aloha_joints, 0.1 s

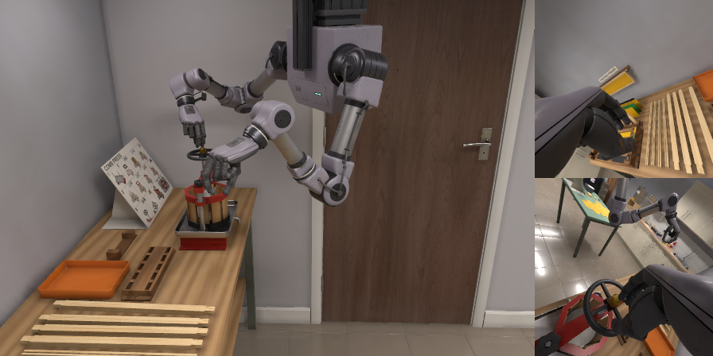R joints 7 53 128 94 -93 -48, 375 -295 359, 2 2 -100, 0 100 2, 32, tips 15 24 124, 23 71 125, 5 70 125, -11 40 66, -27 38 59. L joints 15 2 132 -1 -92 -1, 508 288 410, 29 6 -95, -96 0 -29, 22, tips 15 -28 124, 22 -66 126, 5 -65 125, -11 -40 66, -27 -37 60. Torso joints 785. Base. Camera 834 1235 815, -40 -84 -36, -90 44 -3
[0.259, 0.036, 2.299, -0.020, -1.613, -0.020, 0.23, 0.015, -0.028, 0.124, 0.022, -0.066, 0.126, 0.005, -0.065, 0.125, -0.011, -0.040, 0.066, -0.027, -0.037, 0.060, 0.130, 0.933, 2.237, 1.643, -1.621, -0.840, 0.33, 0.015, 0.024, 0.124, 0.023, 0.071, 0.125, 0.005, 0.070, 0.125, -0.011, 0.040, 0.066, -0.027, 0.038, 0.059, 0.785, 0.000, 0.000, 0.000]

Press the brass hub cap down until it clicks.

[0.259, 0.036, 2.299, -0.020, -1.613, -0.020, 0.23, 0.015, -0.028, 0.124, 0.022, -0.066, 0.126, 0.005, -0.065, 0.125, -0.011, -0.040, 0.066, -0.027, -0.037, 0.060, 0.123, 0.923, 2.234, 1.632, -1.623, -0.847, 0.34, 0.015, 0.024, 0.124, 0.023, 0.071, 0.125, 0.005, 0.071, 0.125, -0.011, 0.040, 0.066, -0.027, 0.038, 0.060, 0.785, 0.000, 0.000, 0.000]
